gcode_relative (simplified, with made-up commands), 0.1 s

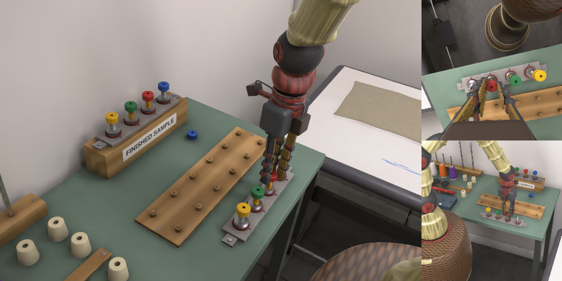R 367 -269 67, 0 0 -100, 15 99 0, 26. Camera 147 349 623, 42 -68 -60, -82 -57 7

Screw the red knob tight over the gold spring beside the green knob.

G91 G1 X0.4 Y-0.1 Z0.7 A-0.2 B-0.2 C-3.1 S41.2
